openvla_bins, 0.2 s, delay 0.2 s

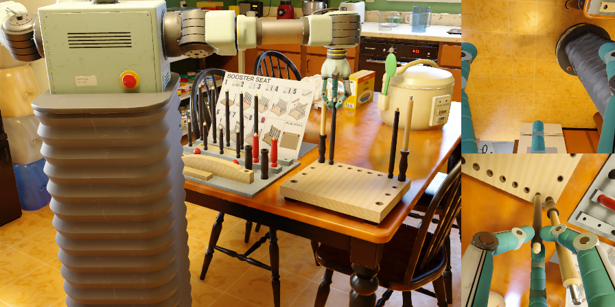R 336 -161 1624, 3 93 36, -75 -22 63, 11, tips 0 -14 146, 10 5 145, -13 7 146. L -547 -400 1736, 2 93 36, 100 -1 -2, 142, tips 0 82 147, 71 -41 147, -71 -41 147. Base. Camera 712, -2 -93 -36

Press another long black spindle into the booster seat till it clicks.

127 105 119 128 129 129 28 128 128 128 129 128 128 128 128 128 128 128 128 128 128 128 255 128 128 128 128 128 128 128 128 128 128 128 128
